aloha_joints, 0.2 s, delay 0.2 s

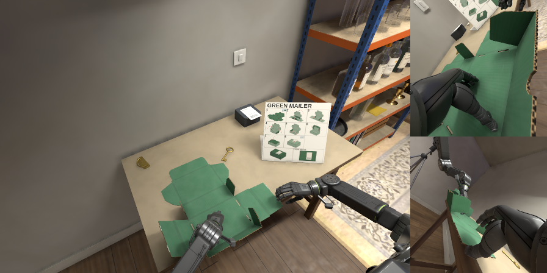R joints 5 52 -18 76 143 -65 -106, 452 -289 813, 28 65 -71, 28 65 70, 52, tips 13 7 104, 18 72 105, 3 73 105, -10 73 102, -23 75 92. L joints 46 29 -72 100 36 -57 28, 492 7 793, 1 -1 -100, -75 66 -2, 81, tips 13 10 103, 18 -89 104, 3 -90 105, -11 -90 102, -23 -87 86. Torso joints 712. Base. Camera 145 184 1672, 67 -30 -68, -47 -88 -8
[0.809, 0.508, -1.251, 1.748, 0.620, -0.988, 0.491, 1.00, 0.013, 0.010, 0.103, 0.018, -0.089, 0.104, 0.003, -0.090, 0.105, -0.011, -0.090, 0.102, -0.023, -0.087, 0.086, 0.091, 0.907, -0.321, 1.328, 2.500, -1.137, -1.846, 0.65, 0.013, 0.007, 0.104, 0.018, 0.072, 0.105, 0.003, 0.073, 0.105, -0.010, 0.073, 0.102, -0.023, 0.075, 0.092, 0.712, 0.000, 0.000, 0.000]

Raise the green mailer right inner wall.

[0.815, 0.492, -1.261, 1.715, 0.647, -1.000, 0.476, 1.00, 0.013, 0.011, 0.103, 0.018, -0.089, 0.104, 0.003, -0.090, 0.107, -0.010, -0.090, 0.102, -0.023, -0.088, 0.085, 0.111, 0.836, -0.354, 1.345, 2.438, -1.081, -1.833, 0.65, 0.013, 0.007, 0.104, 0.018, 0.073, 0.105, 0.003, 0.073, 0.105, -0.010, 0.072, 0.102, -0.023, 0.075, 0.092, 0.711, 0.000, 0.000, 0.000]
